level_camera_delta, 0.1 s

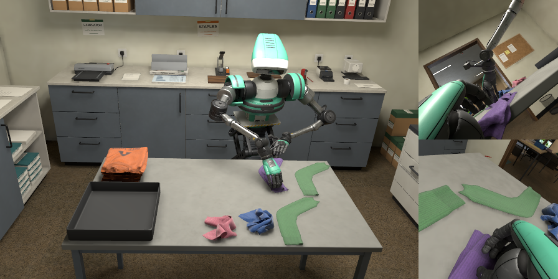R 380 993 1549, 20 98 6, 30 0 -95, 21, tips 15 29 124, 21 65 125, 4 65 125, -13 66 121, -28 68 110. L 431 1007 1870, -32 58 -75, 22 82 53, 58, tips 15 -10 124, 21 -83 125, 4 -84 125, -13 -84 122, -27 -86 109. Base. Camera 1012, 1 44 90, 100 -3 0

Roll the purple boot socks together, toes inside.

R500502497500500500501t500501500i500500500m499502501r500500501l500500500 L500500500499500500499t500500500i500499500m500499500r500499500l500500500
